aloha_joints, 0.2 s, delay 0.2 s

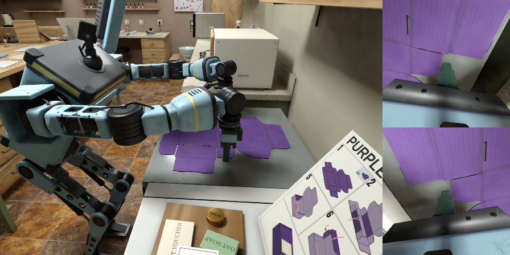R joints 130 14 -89 48 -89 95 -151, 684 -160 12, 0 -2 -100, -8 100 -2, 0. L joints 123 27 -75 65 82 -102 42, 654 221 12, 0 2 -100, -8 100 2, 0. Torso joints 278. Base. Camera 683 -837 491, -15 87 -48, 98 17 0
[2.150, 0.466, -1.314, 1.132, 1.427, -1.787, 0.729, 0.00, 2.272, 0.242, -1.557, 0.835, -1.545, 1.666, -2.627, 0.00, 0.278, 0.000, 0.000, 0.000]

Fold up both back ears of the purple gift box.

[2.147, 0.445, -1.314, 1.120, 1.422, -1.783, 0.731, 0.00, 2.268, 0.238, -1.556, 0.852, -1.544, 1.663, -2.600, 0.00, 0.278, 0.000, 0.000, 0.000]
